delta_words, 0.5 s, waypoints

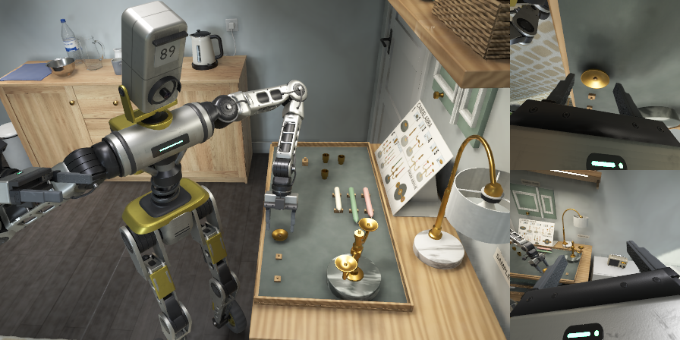R -401 462 619, 100 7 -7, -4 -36 -93, 110. L 33 934 964, -8 91 -40, 98 1 -18, 72. Base. Camera 983, -3 58 81, 100 6 0

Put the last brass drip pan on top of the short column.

R right 0 L left 2 down 22 near 9 tipaway 0
